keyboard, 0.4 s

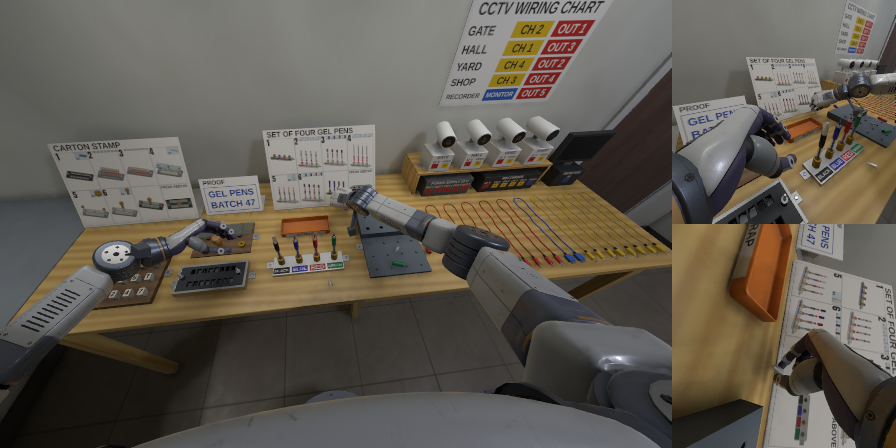R 34 623 645, 24 76 60, -93 0 37, 1, tips 15 35 125, 16 59 126, 6 44 72, -10 40 64, -21 39 57. L -297 500 371, 72 68 12, -14 30 -94, 24, tips 15 -27 124, 21 -66 126, 4 -66 126, -12 -67 122, -27 -69 109. Base. Head -7 49. Camera 654, 0 75 66, 100 0 0

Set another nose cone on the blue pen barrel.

R> a18 r21 s29 k13 e1 j5 x1
